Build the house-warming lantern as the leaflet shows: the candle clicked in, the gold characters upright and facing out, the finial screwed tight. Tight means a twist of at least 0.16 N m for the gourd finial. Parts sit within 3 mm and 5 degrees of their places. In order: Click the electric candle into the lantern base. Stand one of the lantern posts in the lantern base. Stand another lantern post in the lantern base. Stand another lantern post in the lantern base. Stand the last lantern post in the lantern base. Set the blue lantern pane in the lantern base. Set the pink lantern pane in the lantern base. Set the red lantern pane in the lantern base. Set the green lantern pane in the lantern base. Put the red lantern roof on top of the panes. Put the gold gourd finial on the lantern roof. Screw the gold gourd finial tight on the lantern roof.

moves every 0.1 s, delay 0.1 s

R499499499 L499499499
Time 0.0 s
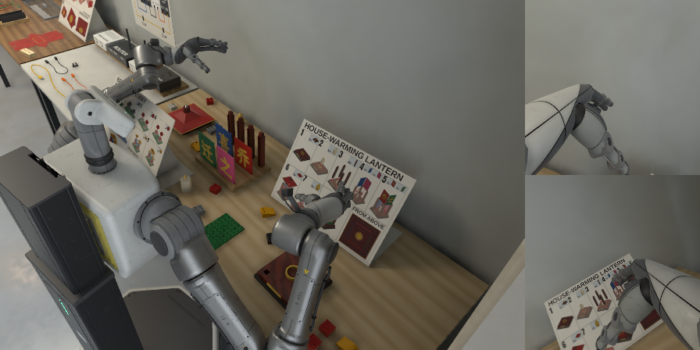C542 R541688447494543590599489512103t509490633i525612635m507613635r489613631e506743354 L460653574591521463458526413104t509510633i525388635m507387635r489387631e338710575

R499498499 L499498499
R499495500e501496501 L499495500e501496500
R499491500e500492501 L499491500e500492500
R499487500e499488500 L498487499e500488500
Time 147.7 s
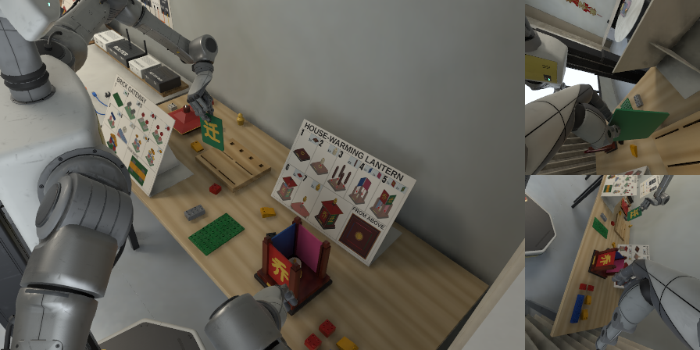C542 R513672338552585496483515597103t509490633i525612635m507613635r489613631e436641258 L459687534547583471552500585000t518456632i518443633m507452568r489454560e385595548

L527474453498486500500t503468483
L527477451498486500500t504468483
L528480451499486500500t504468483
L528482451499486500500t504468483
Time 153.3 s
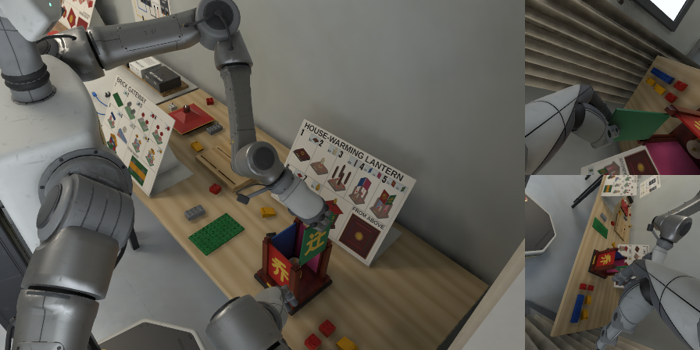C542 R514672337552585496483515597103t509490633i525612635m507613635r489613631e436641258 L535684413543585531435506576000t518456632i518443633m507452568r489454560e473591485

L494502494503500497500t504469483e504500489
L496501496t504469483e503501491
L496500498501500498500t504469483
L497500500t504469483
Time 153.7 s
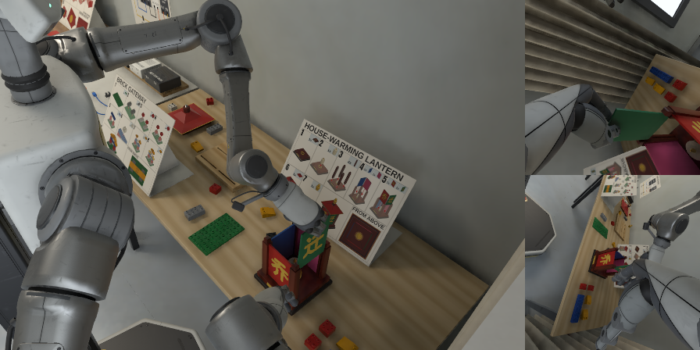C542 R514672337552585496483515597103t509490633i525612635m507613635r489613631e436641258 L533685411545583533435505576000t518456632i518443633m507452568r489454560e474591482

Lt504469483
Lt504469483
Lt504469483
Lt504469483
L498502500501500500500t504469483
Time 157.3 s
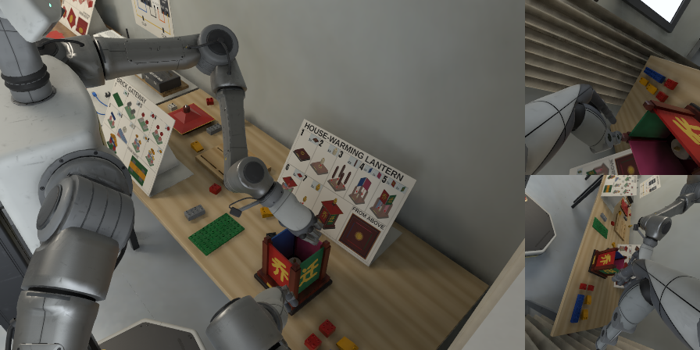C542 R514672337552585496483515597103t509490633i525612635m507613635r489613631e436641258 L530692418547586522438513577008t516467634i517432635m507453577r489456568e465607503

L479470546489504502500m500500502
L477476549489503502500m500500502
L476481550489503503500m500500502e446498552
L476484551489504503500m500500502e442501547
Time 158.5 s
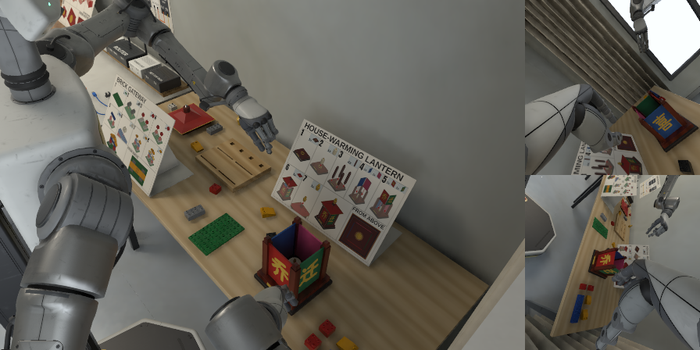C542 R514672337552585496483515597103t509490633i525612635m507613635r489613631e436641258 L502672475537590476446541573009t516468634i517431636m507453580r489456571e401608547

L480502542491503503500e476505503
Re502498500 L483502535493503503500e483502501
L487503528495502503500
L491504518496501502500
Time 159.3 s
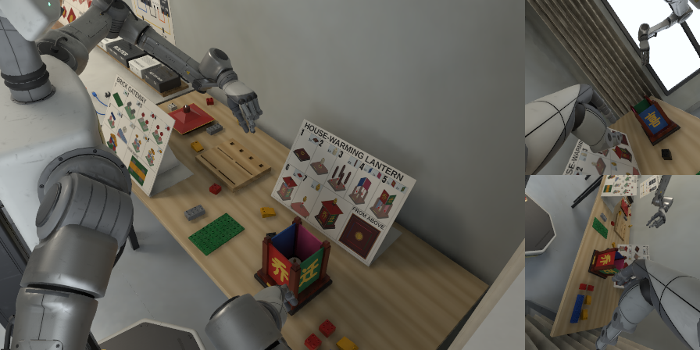C542 R514672338552585496483515597103t509490633i525612635m507613635r489613631e436641258 L491673497531586460448550569009t516468634i517431636m507453580r489456571e387610548

hold
hold
L499500499
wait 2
L499499499
hold
B501500500
B508505500
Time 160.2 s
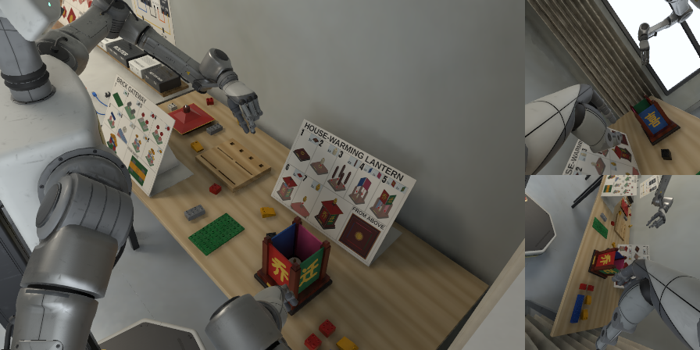C542 R514672337552585496483515597103t509490633i525612635m507613635r489613631e436641258 L491673497531586460447550569009t516468634i517431636m507453580r489456571e387610548

B521513500
B534521500
B541525500
B541525500
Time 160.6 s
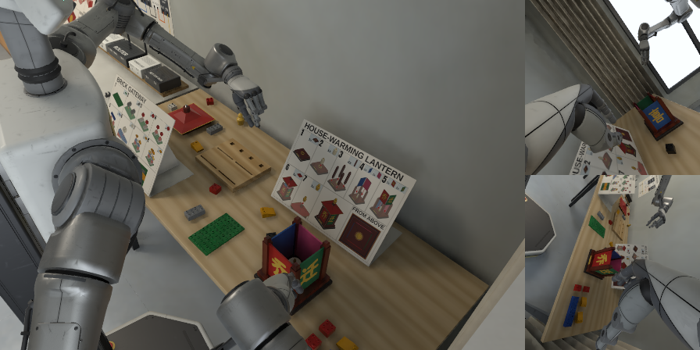C542 R518672347552585496483515597103t509490633i525612635m507613635r489613631e441641266 L496672506531587461448550569009t516468634i517431636m507453580r489456571e391610556

B534520501
B520512501
hold
hold
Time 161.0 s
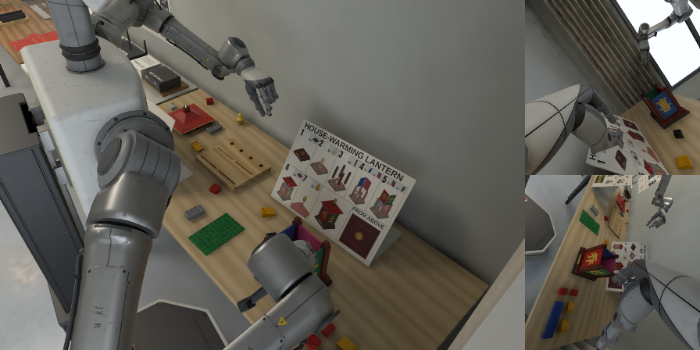C542 R526672362552585495483516597103t509490633i525612635m507613635r489613631e447641280 L503674522530586459447551568009t516468634i517431636m507453580r489456571e398610571

L498497495501500500500
L502501502
hold
hold
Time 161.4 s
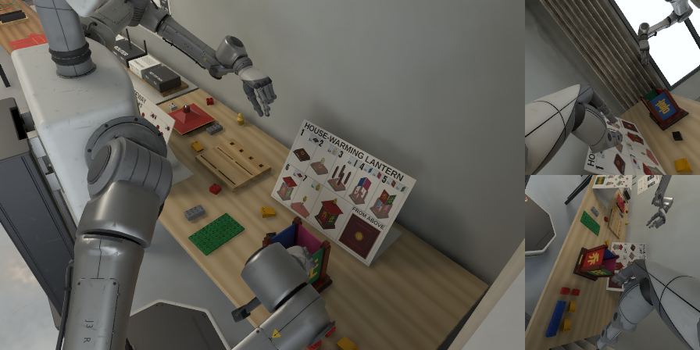C542 R525672360552585496483515597103t509490633i525612635m507613635r489613631e448641280 L503673520530587460447550569009t516468634i517431636m507453580r489456571e398610571

hold
hold
hold
hold
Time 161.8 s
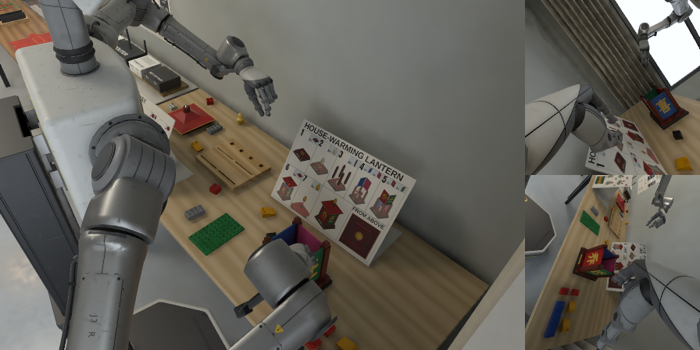C542 R525672360552585496483515597103t509490633i525612635m507613635r489613631e448641281 L502673520530587460447550569009t516468634i517431636m507453580r489456571e398609571

hold
L501500501
L501498502500499498500
L502496504499497495500
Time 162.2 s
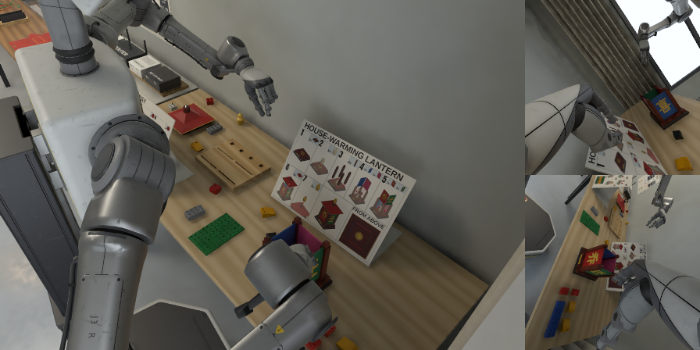C542 R525672360552585496483515597103t509490633i525612635m507613635r489613631e448641280 L503673520530587460447550569009t516468634i517431636m507453580r489456571e398610571

L504494508499495493500
L507493512499494491500e489511499
L508493517500492489500e487512499
L508494522500490487500e484513499
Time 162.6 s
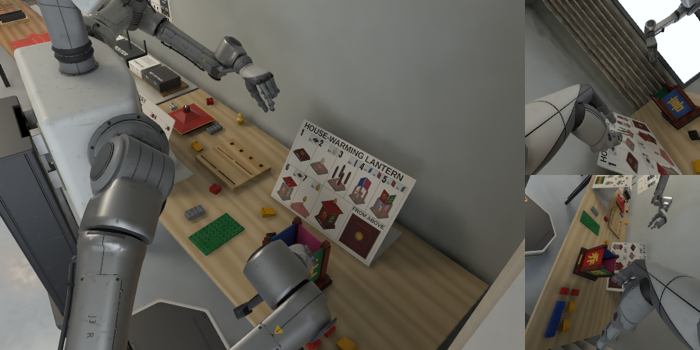C542 R525672360552585496483515597103t509490633i525612635m507613635r489613631e447640281 L507670525545581463448558563009t516468634i517431636m507453580r489456571e393614570

L506494529501488487500
L504494535503486487500e474520496
L500496541505483487500e472519495
L494499547506482488500e470517494
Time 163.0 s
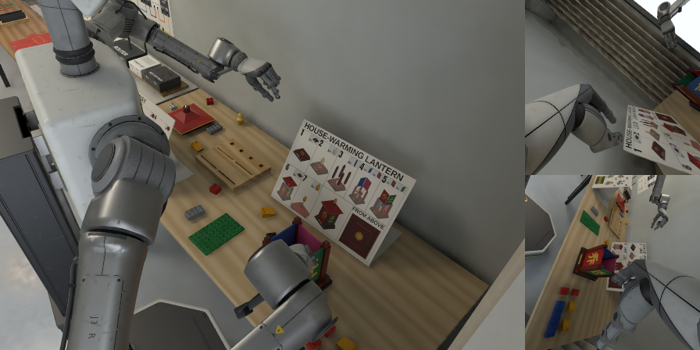C542 R525672360552585496483515597103t509490633i525612635m507613635r489613631e448641280 L510668540565572476448565555009t516468634i517431636m507453580r489456571e384621569

L488502552508481490500e466517492
L481506556510480493500e463517490
L473510558512480496500e462514489
L465512557513480499500e459511487
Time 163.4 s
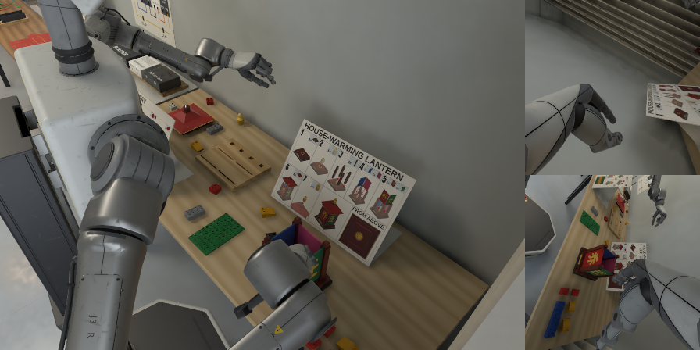C542 R525672360552585496483515597103t509490633i525612635m507613635r489613631e448641281 L503670564575566504441564549009t516468634i517431636m507453580r489456571e369626566

L458514554514482502500e458509485
L452516549515484505500e459506484
L447516545515486508500e459502483
L443516538514490510500e460498482
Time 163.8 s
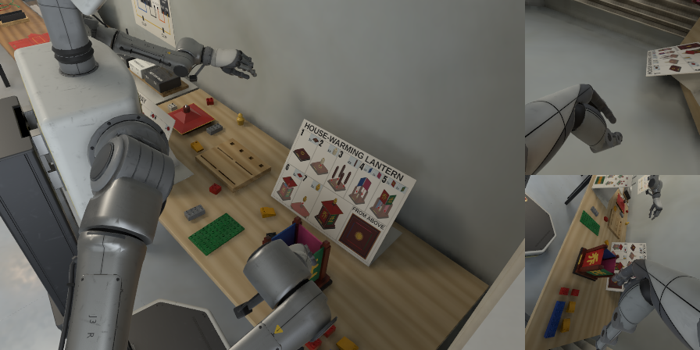C542 R525672360552585496483515597103t509490633i525612635m507613635r489613631e448641280 L484676587566566534426551545009t516468634i517431636m507453580r489456571e352626560

L441515532514493513500e463495482
L440514527512495514500e469478487
L440510521510498515500e479452494
Re500500500 L443507515508500516500e470486483
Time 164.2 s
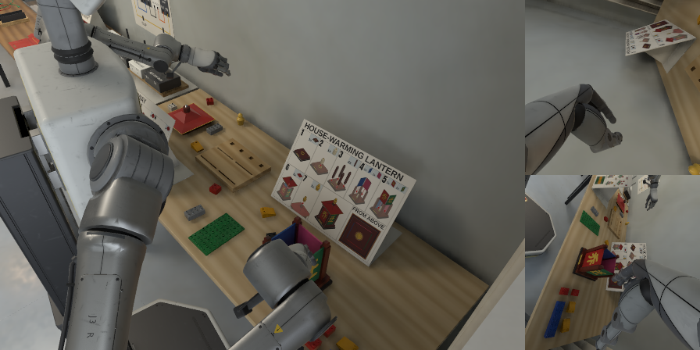C542 R525672360552585496483515597103t509490633i525612635m507613635r489613631e448641280 L461682598553570549417531546009t516468634i517431636m507453580r489456571e342621555

L447503508506503516500e480478489
Re501502500 L442508498505506519500e467496478
Re499500500 L442507489503510519500e470486479
Re499501501 L447505485501512518500e475480482
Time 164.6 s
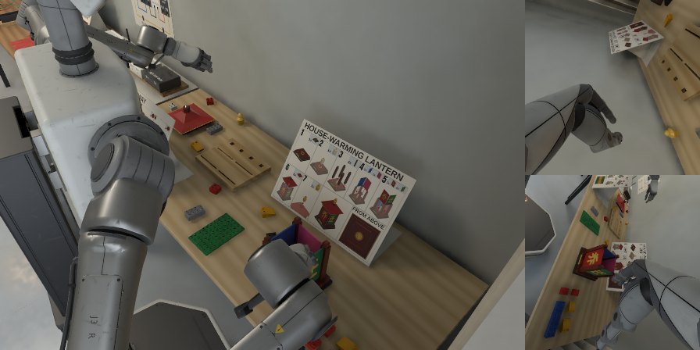C542 R525672360552585496483515597103t509490633i525612635m507613635r489613631e448641281 L442681601543573553416511553009t516468634i517431636m507453580r489456571e332610550

L460500485500512513500e499452497
L480492485499512507500e520426506
L490490484499511505500e530429507
L495491482499510503500e517460501
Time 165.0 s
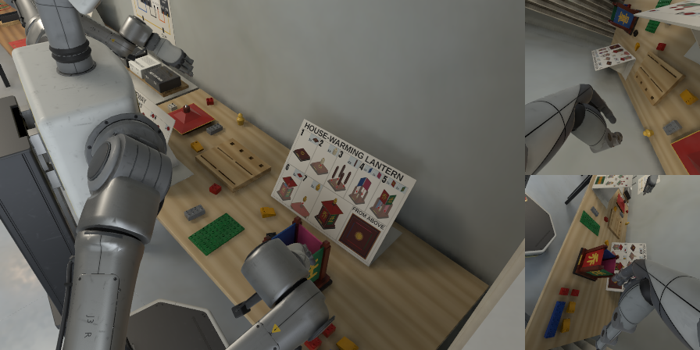C542 R524672360552585496483515597103t509490633i525612635m507613635r489613631e448641281 L430680596541579547424501565009t516468634i517431636m507453580r489456571e333593549

L496491483499510502500e501488497
L496492486499509501500e495501497
L497493491499506500500e494503497
L499495493499504500500e498501499
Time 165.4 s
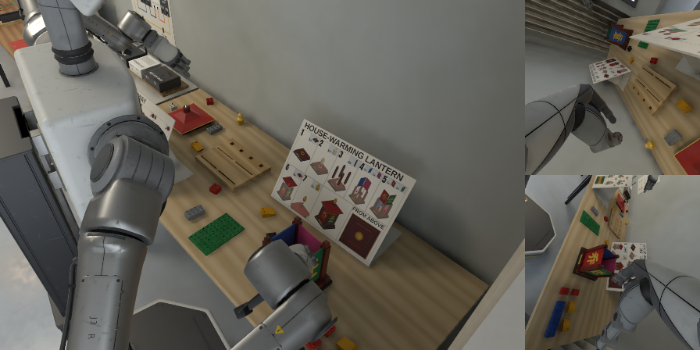C542 R525672360552585496483515597103t509490633i525612635m507613635r489613631e448641281 L429676589545580540433500575009t516468634i517431636m507453580r489456571e335585548

L500497496e498501499
Le473540490
Le500499500
L499499499e501498500
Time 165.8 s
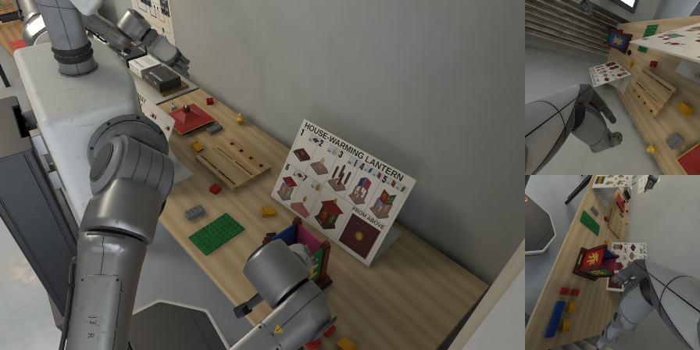C542 R525672360552585496483515597103t509490633i525612635m507613635r489613631e448641281 L429676588545580539435500576009t516468634i517431636m507453580r489456571e334585548

Le474539490
Le473541490
Le473541490
Le473541490
Le473541490
Le473541490
L501499500e501500501
Le474540491
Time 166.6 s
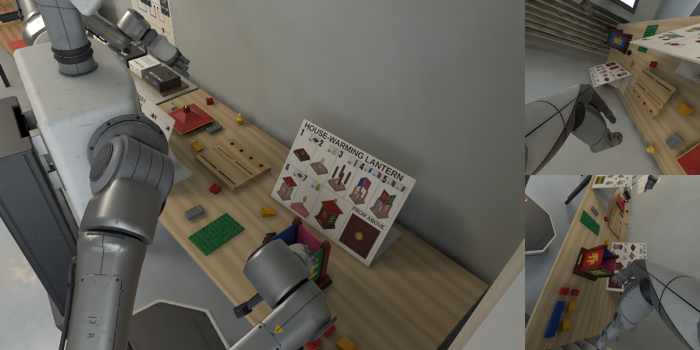C542 R525672360552585496483515597103t509490633i525612635m507613635r489613631e448641281 L429676588545580539435500576009t516468634i517431636m507453580r489456571e335585548

Le474540490
Le473540490
Le473540490
Le473540490
Le473540490
Le473540490
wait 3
L500499501501500499500
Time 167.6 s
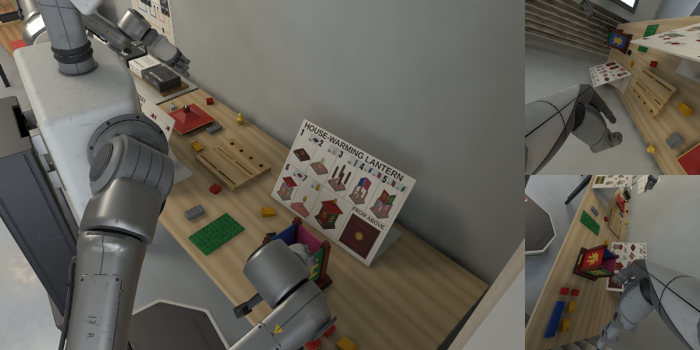C542 R525672360552585496483515597103t509490633i525612635m507613635r489613631e448641281 L429676589545580539435500576009t516468634i517431636m507453580r489456571e335585548

L501497505502498499500
L503496512503496498500
L505494520504494497500
L505493528506492496500
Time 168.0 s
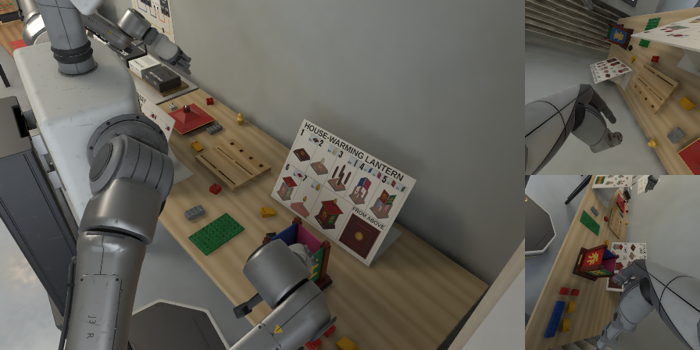C542 R525672360552585496483515597103t509490633i525612635m507613635r489613631e448641281 L430675592546578543432499573009t516468634i517431636m507453580r489456571e335585549

L504492535508489496500
L502492540509487497500e501505502
L499492544510485498500e503504503
L494494547510484500500e504505504
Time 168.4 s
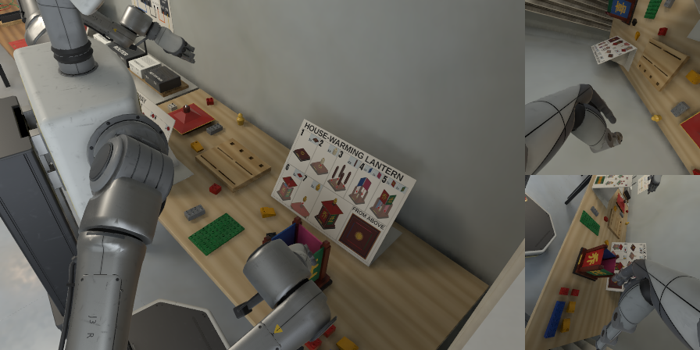C542 R525672360552585496483515597103t509490633i525612635m507613635r489613631e448641281 L431671611539569560419495559009t516468634i517431636m507453580r489456571e336587550

L489497547509483503500e503507504
L483502546506481504500e503508504
L476508541502480504500e502510504
L471516533496480503500
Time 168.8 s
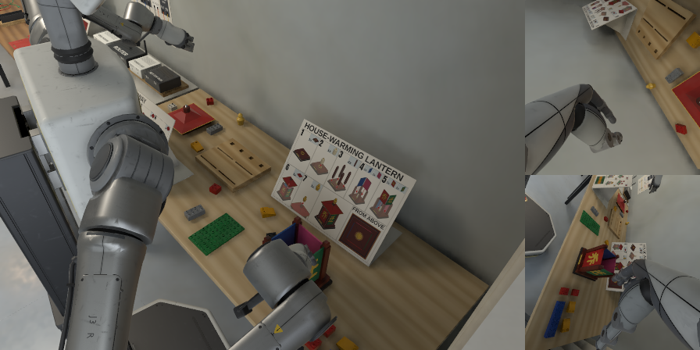C542 R525672360552585496483515597103t509490633i525612635m507613635r489613631e448641281 L425671630522565572409488539009t516468634i517431636m507453580r489456571e338588552

L471522524492481502500
L473527516489482502500e500519504
L478531507487485502500e502519505
L483533498485489503500e505517506
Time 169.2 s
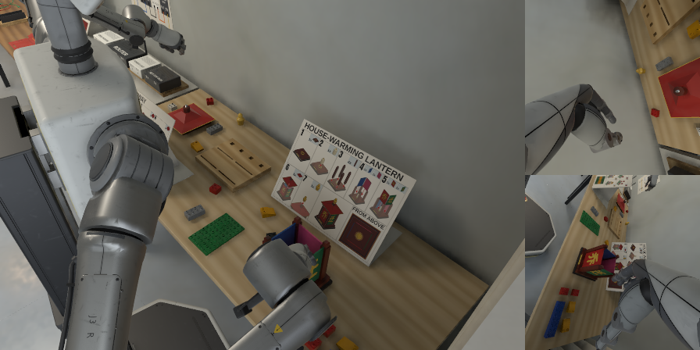C542 R525672360552585496483515597103t509490633i525612635m507613635r489613631e448641281 L411684639500576564402489514009t516468634i517431636m507453580r489456571e340595554

L485531495487493504500e507513506
L488529493489498504500e508512506
L493527490490503503500e509514507
L501523487490506501500e511513508
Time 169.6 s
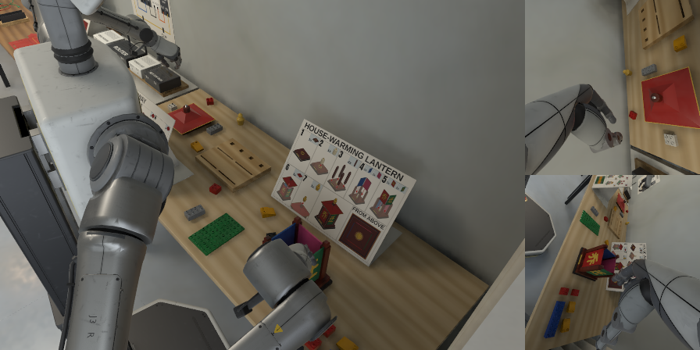C542 R525672360552585496483515597103t509490633i525612635m507613635r489613631e448641281 L407697636494586551402486512009t516468634i517431636m507453580r489456571e343601557

L508519484491508499500e509512505
L514513483492508497500e510511507
L516510483493508496500e510509506
L517504486494508495500e509508505
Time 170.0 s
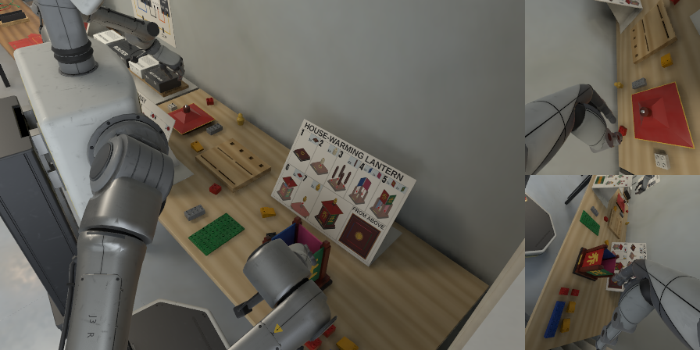C542 R525672361552585496483515597103t509490633i525612635m507613635r489613631e448641281 L412704629503591541403492524009t516468634i517431636m507453580r489456571e347605559

Re500501500 L516503488495507495500e507508504
L513500491497505495500e505505504
L509499493498503496500e503503503
L504499496499502498500
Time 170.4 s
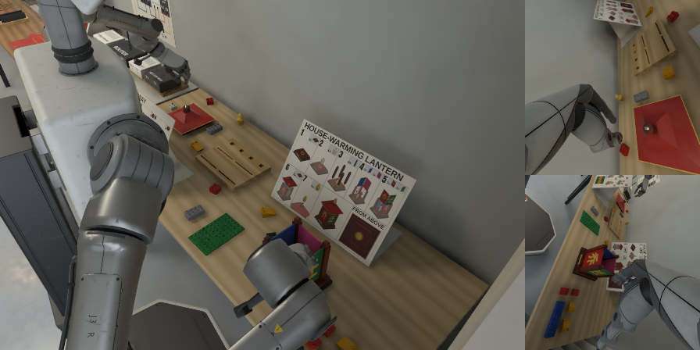C542 R525672361552585496483515597103t509490633i525612635m507613635r489613631e448641281 L418705625511593536405499532009t516468634i517431636m507453580r489456571e349607560

hold
hold
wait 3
L499498498
hold
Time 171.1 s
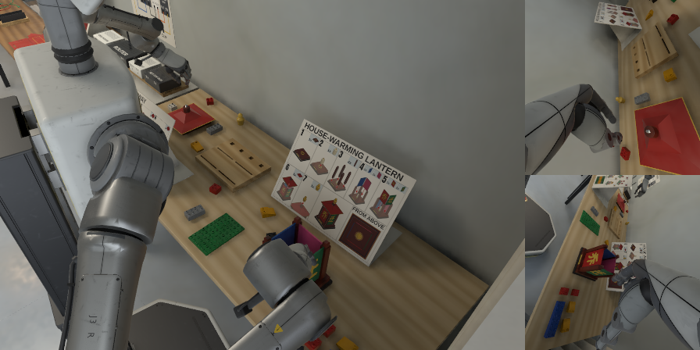C542 R525672360552585496483515597103t509490633i525612635m507613635r489613631e448641281 L419706625512593535406500533009t516468634i517431636m507453580r489456571e349608560

hold
hold
L498505498502504499500t500503500i500497500
L498512498505509498500t499507500i500493500
L498517498506513497500t498510500i499490500
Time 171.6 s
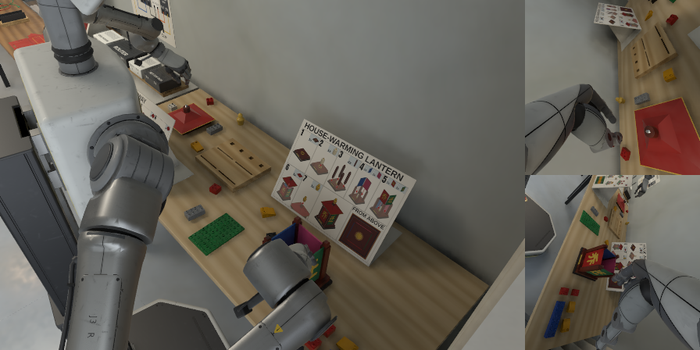C542 R525672360552585496483515597103t509490633i525612635m507613635r489613631e448641281 L418707624515592536407500537011t515469634i517430636m507453580r489456571e349610560

L497519499507515497500t498511500i499489500
L497520499507516496500t498510500i499490500
L498520499507515496500i500494500
L497519499506514496500
